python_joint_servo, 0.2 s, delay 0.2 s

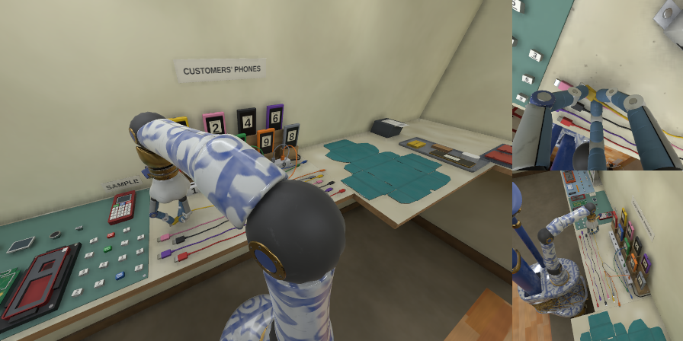R joints -62 3 -40 91 4 86 109, 403 163 36, 0 3 -100, 6 -100 -3, 10, tips 0 -23 145, 7 2 145, -8 3 145. Torso joints 195. Base. Head -26 35. Camera 19 112 417, 74 -36 -57, -44 -90 0
arm.servo_j([-1.087, 0.052, -0.692, 1.590, 0.062, 1.495, 1.904])
arm.gripper.move(0.010)
arm.move_thumb(0.000, -0.023, 0.145)
arm.move_index(0.007, 0.002, 0.145)
arm.move_middle(-0.008, 0.003, 0.145)
torso.move(0.195)
base.move(0.000, 0.000, 0.000)
head.move(-0.456, 0.607)

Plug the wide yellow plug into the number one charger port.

arm.servo_j([-1.085, 0.054, -0.691, 1.577, 0.063, 1.508, 1.904])
arm.gripper.move(0.007)
arm.move_thumb(0.000, -0.012, 0.140)
arm.move_index(-0.010, -0.006, 0.134)
arm.move_middle(0.009, -0.005, 0.134)
